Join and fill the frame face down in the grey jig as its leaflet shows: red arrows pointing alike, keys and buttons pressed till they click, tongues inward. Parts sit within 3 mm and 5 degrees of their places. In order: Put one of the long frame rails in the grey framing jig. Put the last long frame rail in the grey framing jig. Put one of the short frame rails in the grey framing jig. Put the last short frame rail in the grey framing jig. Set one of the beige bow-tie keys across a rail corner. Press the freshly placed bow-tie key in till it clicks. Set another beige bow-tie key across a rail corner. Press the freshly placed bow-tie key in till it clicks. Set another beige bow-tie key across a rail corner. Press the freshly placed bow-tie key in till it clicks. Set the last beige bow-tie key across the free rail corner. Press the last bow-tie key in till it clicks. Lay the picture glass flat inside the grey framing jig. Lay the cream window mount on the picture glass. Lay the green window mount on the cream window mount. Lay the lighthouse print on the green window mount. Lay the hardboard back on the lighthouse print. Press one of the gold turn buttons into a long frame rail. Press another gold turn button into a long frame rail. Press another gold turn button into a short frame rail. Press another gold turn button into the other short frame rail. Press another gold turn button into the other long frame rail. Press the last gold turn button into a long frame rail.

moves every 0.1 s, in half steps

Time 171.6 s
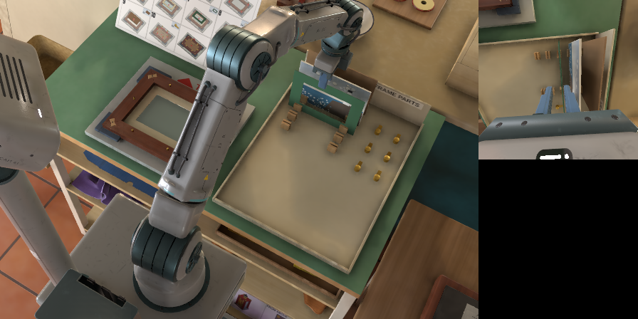C558 R566785486500600500549500587021e508696427

R518498502
R506500501
hold
hold
hold
R500506500
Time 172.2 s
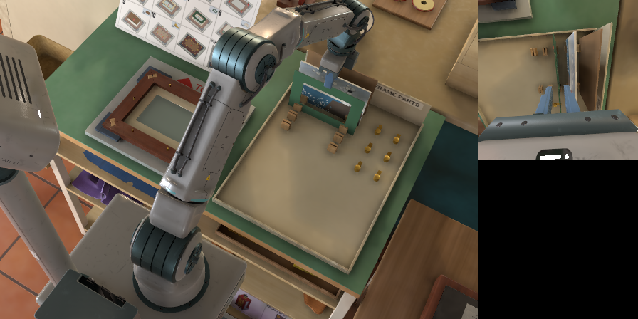C558 R569785487500600500549500587021e509697428

R500514500
R500532500
R498544500
R498544500
R500534498
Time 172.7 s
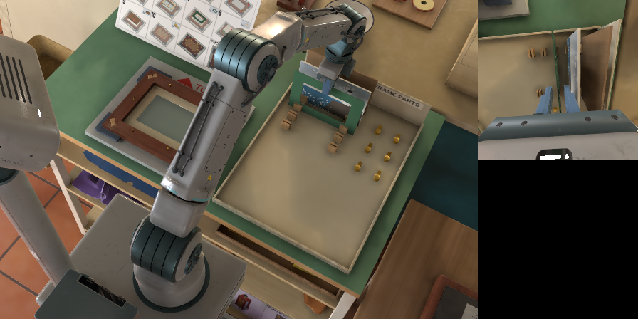C558 R568792487500600500549500587021e511700430

R502518498
hold
hold
R500500500500500500479
hold
